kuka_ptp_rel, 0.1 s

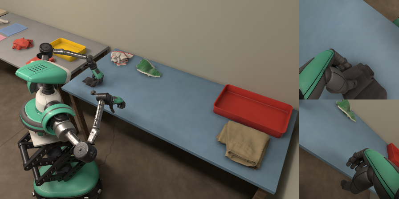R joints 85 85 -43 134 91 -75 25, 447 -231 168, -1 0 -100, 90 43 0, 40, tips 15 19 124, 21 74 125, 4 75 126, -12 75 122, -28 77 109. L joints -27 118 31 106 124 -55 -43, 490 283 19, -17 22 -96, -39 88 27, 16, tips 16 -22 125, 21 -55 126, 4 -51 127, -13 -50 122, -28 -51 110. Torso joints 126. Base. Camera 78 -1316 1296, 37 63 -68, 85 -53 -3

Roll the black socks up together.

R: GRIP(40.5)
L: PTP_REL {A1 0.06, A2 -0.10, A3 -0.06, A4 0.04, A5 -0.05, A6 -0.03, A7 -0.03}
L: GRIP(0.0)
L: SET_thumb({thumb_x 0.4, thumb_y -5.7, thumb_z -1.1})
L: SET_index({index_x 0.1, index_y 2.6, index_z -0.7})
